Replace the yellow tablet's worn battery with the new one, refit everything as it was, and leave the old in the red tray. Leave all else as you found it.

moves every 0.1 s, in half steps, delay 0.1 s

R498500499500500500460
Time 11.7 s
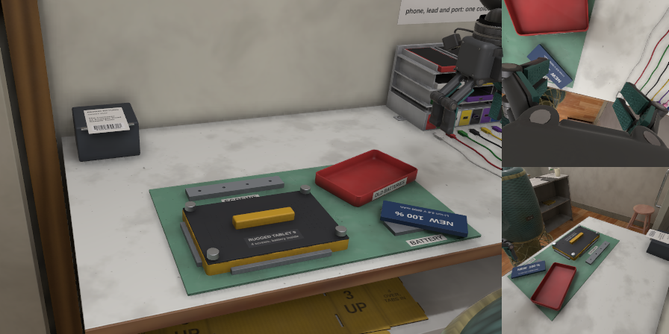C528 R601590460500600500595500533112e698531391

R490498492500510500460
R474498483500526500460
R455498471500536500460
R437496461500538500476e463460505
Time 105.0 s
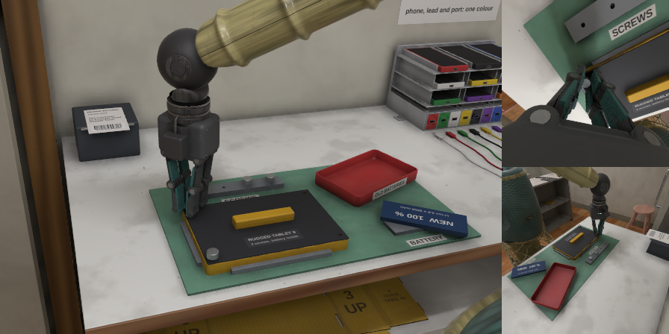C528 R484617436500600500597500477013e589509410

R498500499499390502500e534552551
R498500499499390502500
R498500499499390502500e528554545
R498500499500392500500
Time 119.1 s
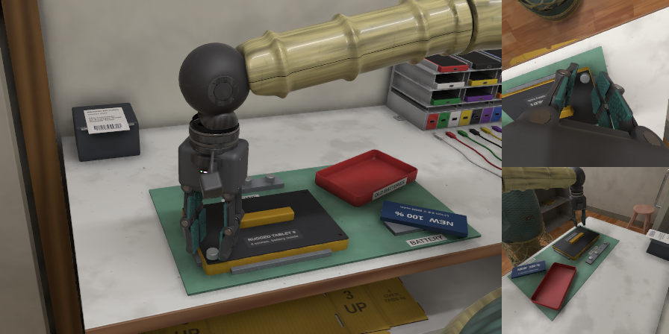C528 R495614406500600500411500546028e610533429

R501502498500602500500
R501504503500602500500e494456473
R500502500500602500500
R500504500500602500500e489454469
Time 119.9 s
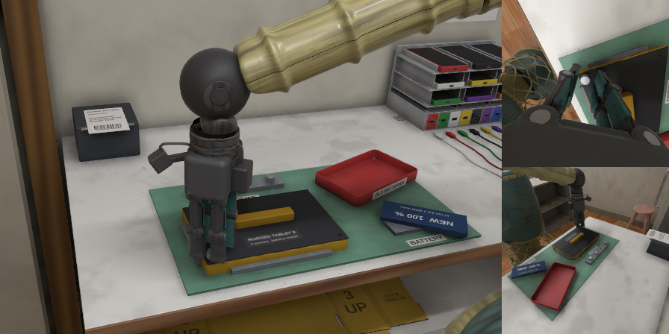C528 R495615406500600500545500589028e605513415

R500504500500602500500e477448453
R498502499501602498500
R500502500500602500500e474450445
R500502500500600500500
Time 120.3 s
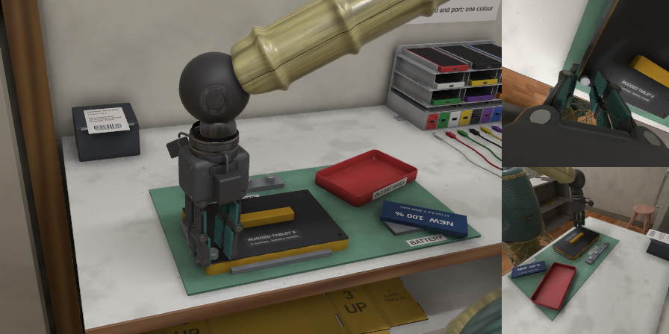C528 R494616406500600500595500531028e600501404

R502504501500600500500e467452441
R500502500500602500500
R500504500500602500500e459456432
R500504500501602498500
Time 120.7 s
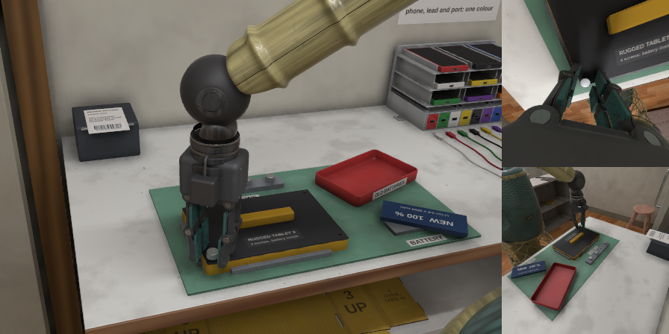C528 R495617406500600500589500455028e591490390

R500502500501594498500e457466431
R500500500500556500500
R500500500500518500500
hold
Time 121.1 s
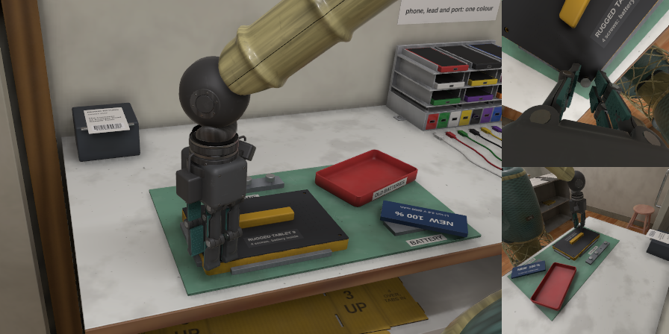C528 R495617406500600500560500420028e585486380

R500500500500500500479
hold
hold
hold
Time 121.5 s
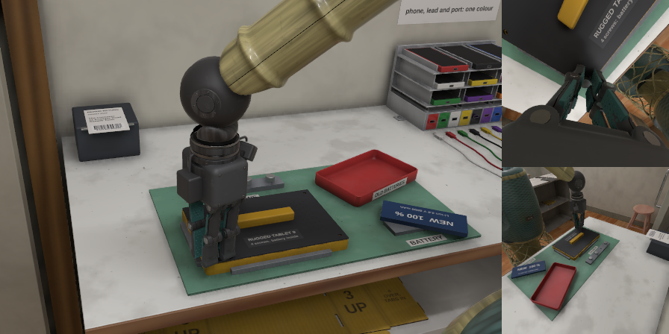C528 R495617405500600499560500420014e586486380

hold
hold
R500500500502452501500
R500500500502406501500e541534568
R500500500500392500500
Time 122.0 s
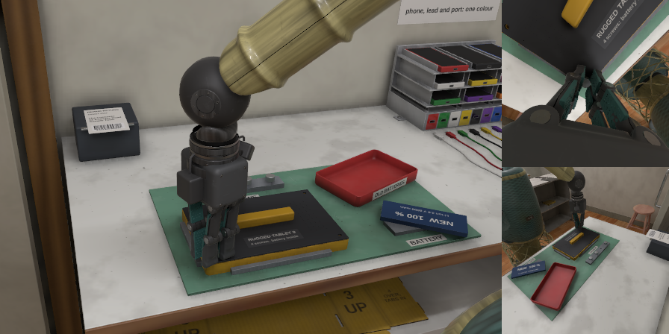C528 R495617405500600501578500437013e590489387

R500500500497390501500e549554583
R500500500498390499500e547560582
R500500500498390499500
R498500499497390501500e534560570
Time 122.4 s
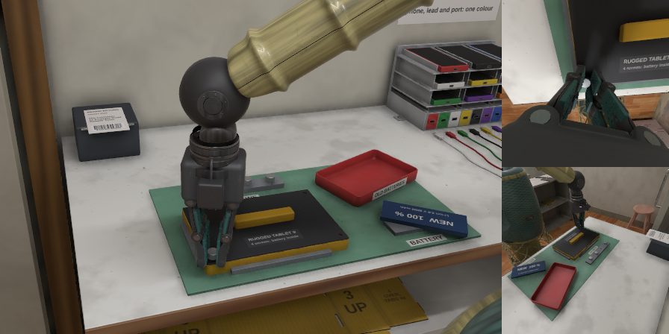C528 R495617406500600501599500516013e599500403

R498500499497392501500e533562567
R498500499497392501500e529562560
R498500499499392502500e524562554
R498500499499392502500
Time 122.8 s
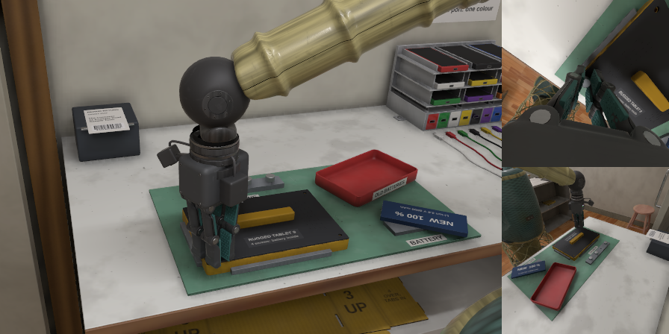C528 R495617406500600500554500584013e605513416

R498500499499390502500e517560545
R498500499500390500500e517562544
R498500499498392499500
R498498499498394499500e510552533
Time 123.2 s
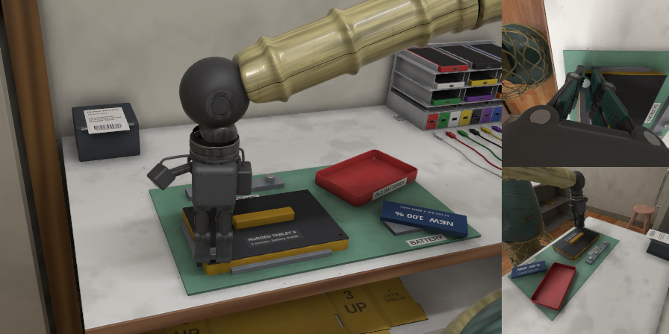C528 R495617406500600501473499596013e608526425

R499498497499396502500
R499498497497396501500e507550530
R499498497498396499500
R498500499500396500500e505546523
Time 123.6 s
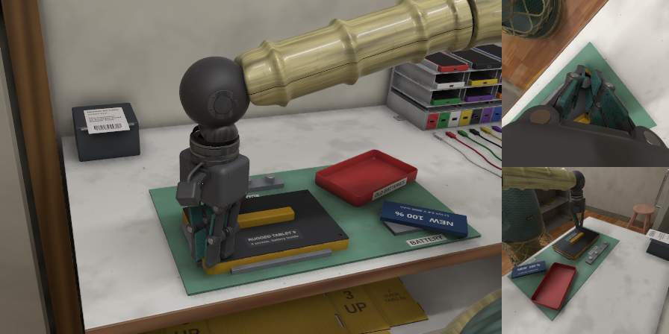C528 R495617406500600500412500548013e609536431

R498498499499396502500
R498498499497396501500e504544520
R499498497500396500500e501548521
R499500497499398502500
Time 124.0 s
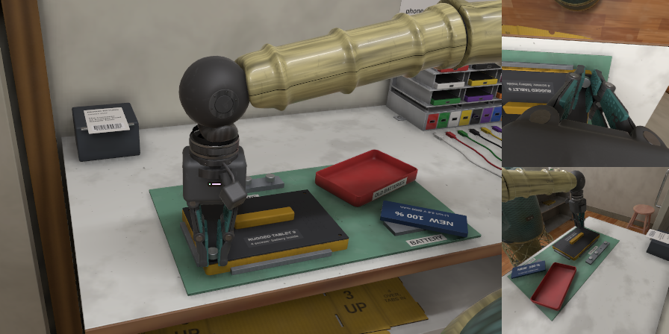C528 R495617406500600500405500470013e610546435

R499500497499398502500e498540514
R499498497500396500500
R499498497499396502500e498536512
R499498497499416502500
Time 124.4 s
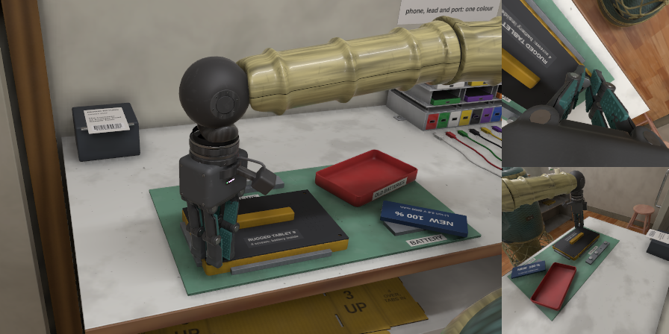C528 R495617406500600500454500411013e610554438

R498498499498458499500
hold
hold
R499498497499500502511
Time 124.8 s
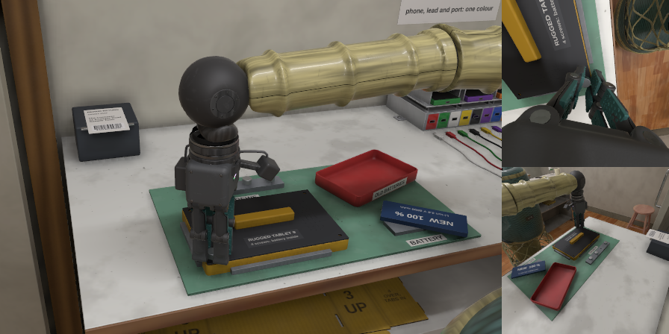C528 R495617406500600500481500402013e610555439

R499498497499508502500
R498498499500546500500e499488496
R498500499500584500500e501478492
R500500500500600500500e501470490
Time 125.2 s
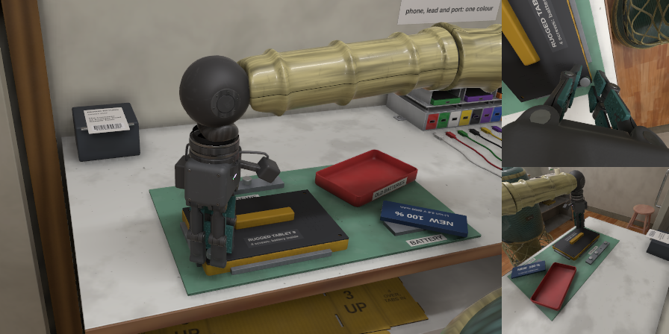C528 R494617406500600500459500409024e610552438

R501500498498604499500
R500500500500604500500e501462485
R500500500500604500500
R500498500500604500500e499462483
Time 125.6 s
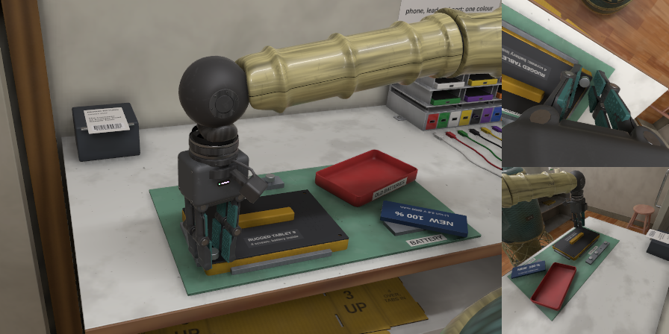C528 R495617405500600500406500466024e610544434

R501498498500604500500
R499500497500602500500e495460482
R500498500500602500500
R500500500498604499500e495456477
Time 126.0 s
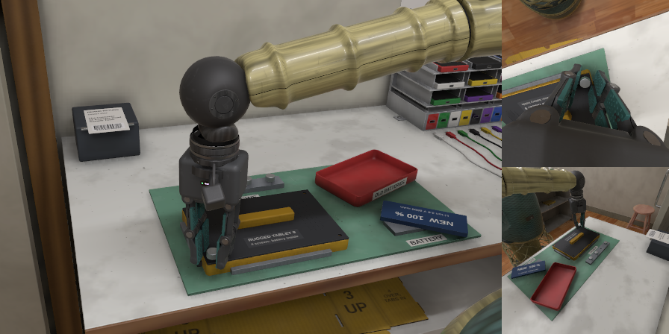C528 R494617405500600500410500543024e609534430

R500500500500604500500e493458477
R500500500501604498500
R500498500500606500500e492450468
R498498499500608500500e492452468
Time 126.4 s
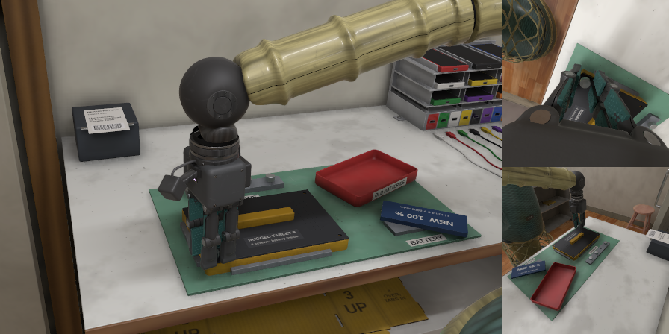C528 R495617405500600500468500595024e607524424

R500500500500608500500e488450465
R500500500500608500500
R501498498500608500500e483444455
R500498500500608500500
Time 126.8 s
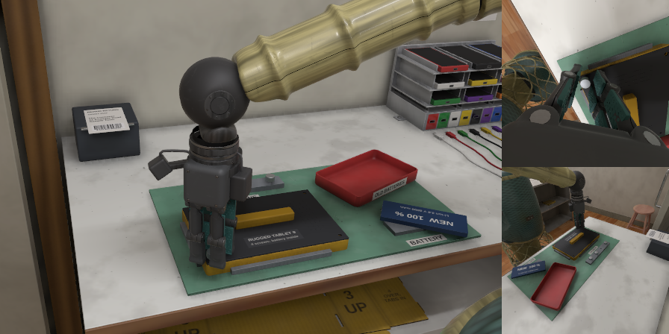C528 R494617405500600500549500587024e604512415

R499500502500608500500e475446448
R500498500501610498500
R501500498498608499500e469446440
R500498500500608500500e469450440
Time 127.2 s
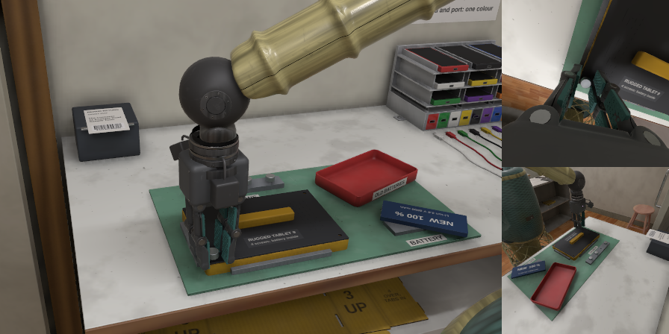C528 R495617405500600500598500522024e598499402

R501500503500608500500
R500500500500588500483e467460441
R499498497500544500500
R502500501500490500500
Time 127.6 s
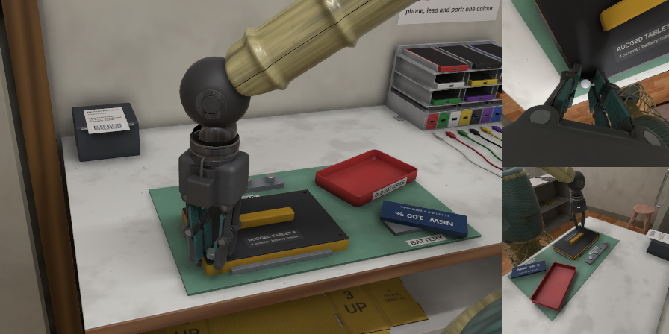C528 R495617405500600500588500453015e592491391

R500500500500436500500e525530546
R500500500500402500500
R498500499500390500500e537556573
R498500499500390500500
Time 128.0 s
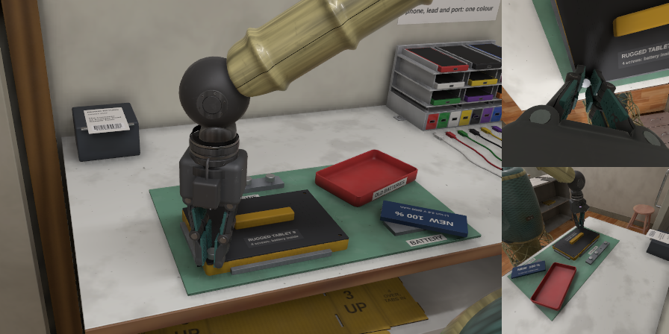C528 R495617405500600500600500503013e598500402

R498498499497390501500e533562566
R498498499497390501500e532566565
R498500499499390502500
R498498499499392502500e523560552
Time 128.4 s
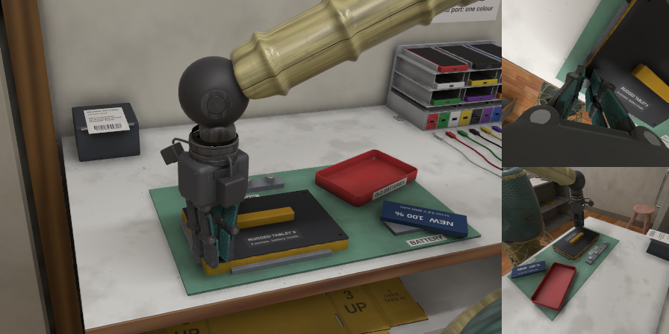C528 R495617406500600500564499577013e604512415

R499498497497392501500
R498498499497390501500e517560544
R499498497499390502500e514560540
R499498497499392502500e512556535
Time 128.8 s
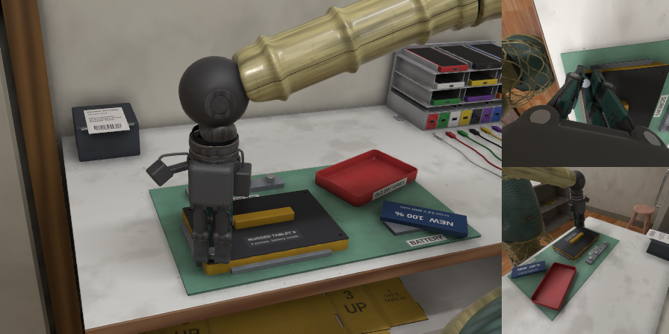C528 R495617406500600500486500599013e608525424

R499498497497394501500
R498498499497396501500e508550528
R498498499500396500500e506552527
R498498499499398502500
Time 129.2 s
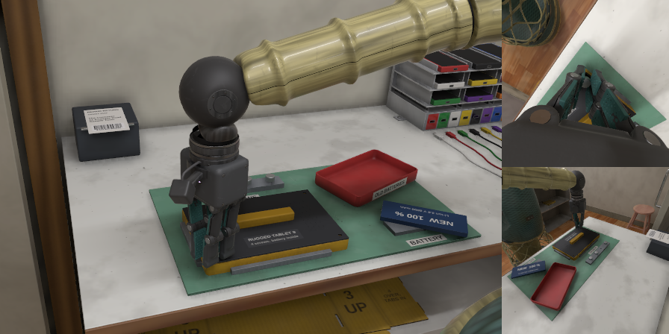C528 R495617406500600500418500558013e609536431

R499498497499398502500e504542520
R499498497500396500500e501546521
R499498497500396500500
R498498499498396499500e501540517
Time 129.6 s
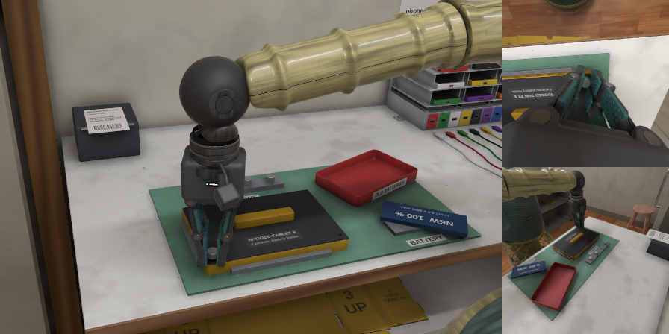C528 R495617406500600500402500482013e610545435

R498498499498396499500e501544517
R499498497499396502500
R499498497499396502500e500538513
R499498497500400500500
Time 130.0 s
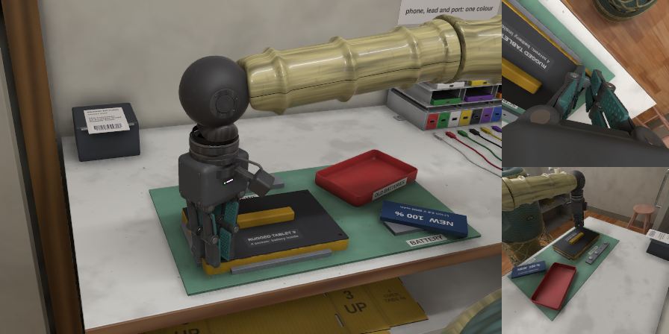C528 R495617406500600501444501417013e610553438

R498498499498432499500e497528510
R498498499497474501500
hold
R499498497500500500500
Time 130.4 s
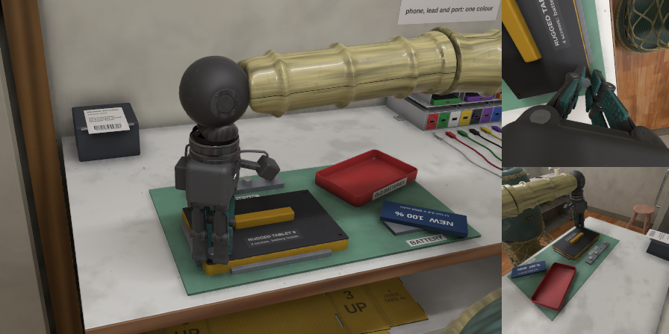C528 R495617406500600500481500402013e610557439

R499498497500500500511
hold
R498498499500504500500
R498500499500538500500
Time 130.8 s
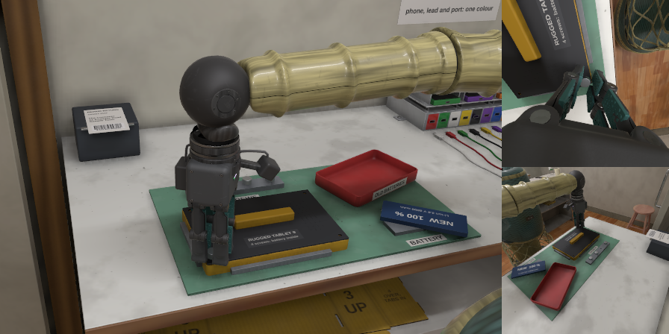C528 R495617405500600500481500402024e609557439

R500500500500578500500e502474492
R501498498500598500500
R500500500498604499500e500466487
R500500500500604500500
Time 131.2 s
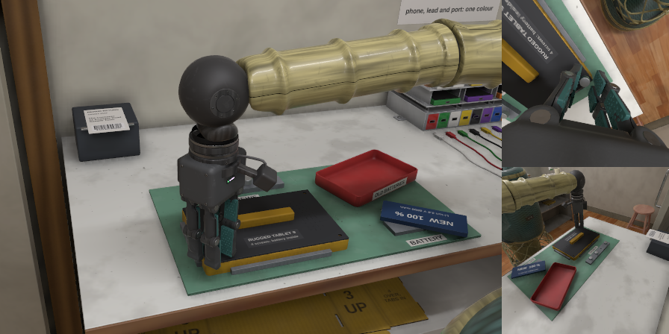C528 R495617405500600500430500429024e610549437

R500500500500604500500e501464485
R501498498500604500500
R500500500500602500500e499460483
R500500500500602500500e497464482
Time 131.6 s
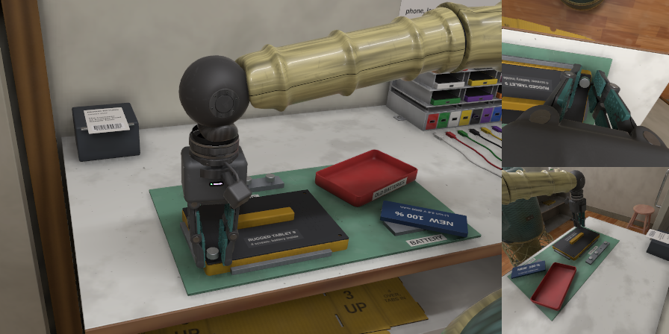C528 R495617406500600500400500501024e610540433

R500500500500604500500e495462482
R498498499500604500500
R498498499500604500500e493454475
R500500500500604500500
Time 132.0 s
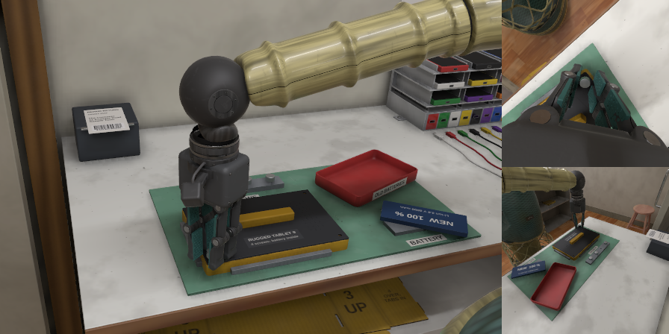C528 R494617405500600500431500572024e609531428

R502500501498606499500e492454472
R501498498498608499500e491452470
R500500500500608500500e488450465
R500498500501608498500e485448462
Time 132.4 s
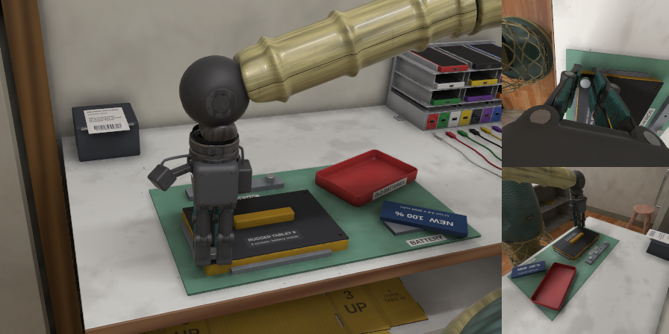C528 R494617405500600500506500600024e607520421

R500498500501608498500
R498498499500608500500e481442454
R501498498500608500500e482446452
R500500500500608500500e477446446
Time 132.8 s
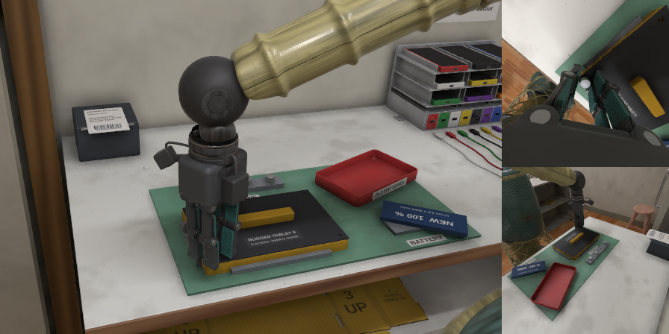C528 R494617405500600500578500563024e602507411

R500500500500608500500e473444441
R500498500500608500500e468444437
R500498500501608498500e463446431
R500500500501608498500e460450428
